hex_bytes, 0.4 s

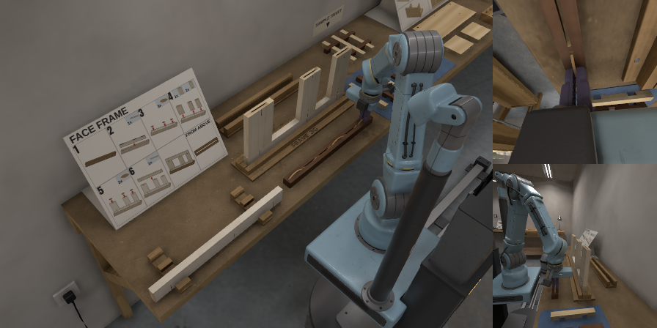R 390 1117 1157, 0 100 0, -69 -1 72, 3. Base. Camera 1158, 0 76 65, 100 0 0

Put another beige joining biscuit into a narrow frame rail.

7FE7FE78B800800800FE5800800800
